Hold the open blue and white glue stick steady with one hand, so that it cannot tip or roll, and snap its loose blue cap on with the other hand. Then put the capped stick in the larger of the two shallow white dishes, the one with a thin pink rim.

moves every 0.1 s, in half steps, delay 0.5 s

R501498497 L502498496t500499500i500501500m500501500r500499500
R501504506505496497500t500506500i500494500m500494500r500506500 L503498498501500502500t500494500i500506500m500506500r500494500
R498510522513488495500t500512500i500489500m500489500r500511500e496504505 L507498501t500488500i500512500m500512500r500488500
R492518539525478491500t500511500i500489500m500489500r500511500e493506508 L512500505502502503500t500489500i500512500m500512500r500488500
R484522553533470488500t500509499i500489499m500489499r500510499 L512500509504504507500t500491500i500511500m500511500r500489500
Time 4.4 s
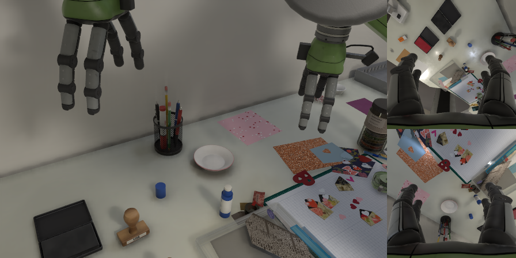C535 R568586396500600500475500403126t518426647i518574647m482574647r482426647e622547346 L472553355500600500525500597126t518574647i518426647m482426647r482574647e531504306

R473522561539466487500t500506500i500489500m500489500r500511500 L515502510504504507500t500494500i500511500m500511500r500489500
R463518565541464491500t500505500i500489500m500489500r500511500 L516500512504504507500t500495500i500511500m500511500r500489500
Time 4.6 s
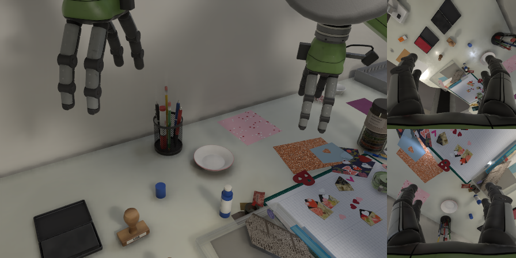C535 R568586396500600500475500403126t518426647i518574647m482574647r482426647e622547346 L472553355500600500525500597126t518573647i518427647m482427647r482573647e531504306

R452512562543462494500t500506500i500488500m500488500r500512500 L516500512504504507500t500495500i500511500m500511500r500489500
R444508559542462497500t500507500i500489500m500489500r500511500 L516500512504504507500t500493500i500511500m500511500r500489500
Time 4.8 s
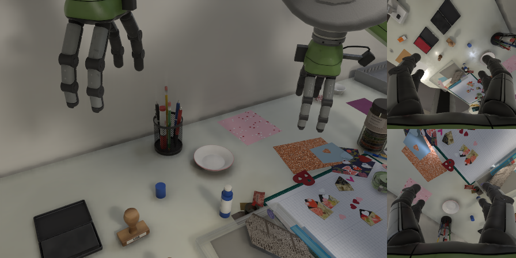C535 R568588400503600506481507402115t518435647i518565647m482565647r482435647e621548346 L473553355499600500525500597114t518565647i518435647m482435647r482565647e531505306

R438504556541462500500t500508500i500489500m500489500r500511500 L515500510503504505500t500492500i500511500m500511500r500489500
R433502552540462502500t500508500i500495500m500495500r500505500 L516502512503504505500t500491500i500511500m500511500r500489500
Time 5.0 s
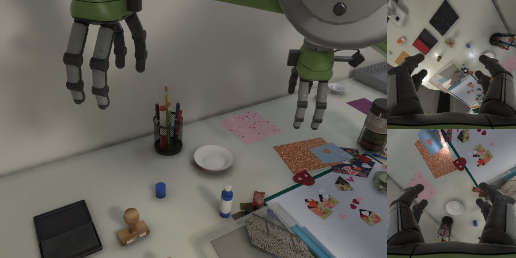C535 R566590406506598519493519402103t518440647i518559647m482559647r482440647e620549347 L474554357496600502527499596103t518560647i518441647m482441647r482559647e533507306

R428500548541462504500t500508500i500495500m500495500r500505500 L514502513504504507500t500491500i500505500m500505500r500495500
R424498545541462507500t500509500r500503500 L514500513504504507500t500491500i500505500m500505500r500495500
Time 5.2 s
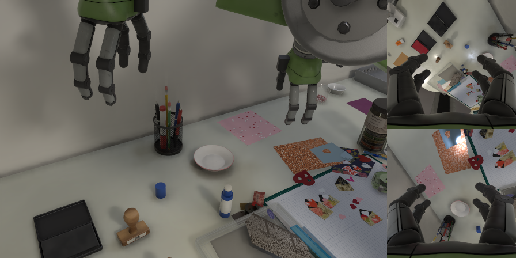C535 R561592414506594533506533406094t518443647i518553647m482552647r482447647e619551349 L475554359494600503528498596093t518557647i518448647m482448647r482552647e534510306

R425498542540460510500t500501500i500494499m500494499r500506499 L516502512504504507500t500492500
R429500538540460510500t500511498i500479496m500479496r500521496 L516502512504504507500t500501500i500504500m500504500r500496500
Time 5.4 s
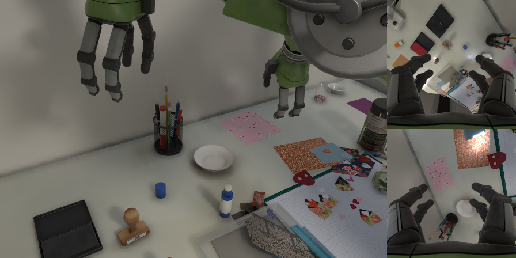C535 R555593421502588547519545413082t518448647i518546647m482546647r482454647e617553350 L476554360492600505530498595082t518553647i518454647m482454647r482546647e536513306

R436502534539460512500t500501500i500499500m500499500r500501500 L516504512502504508500t500493498i500515497m500515497r500485497
R442502531537458513500t500512499i500490499m500490499r500511499 L514502513502504508500t500497500i500501500m500501500r500499500
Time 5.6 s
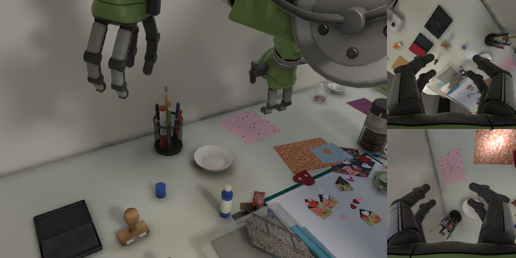C535 R548593427495581558530557423073t518453647i518542647m482542647r482458647e616555350 L478555362490599506531498595070t518547647i518461647m482461647r482539647e537515307

R453506527537458513500t500498501i500511502m500511502r500490502 L514506513503502505500t500492499i500507499m500507499r500493499
R464508522537458516500 L514504513504502507500t500500501i500493501m500493501r500507501
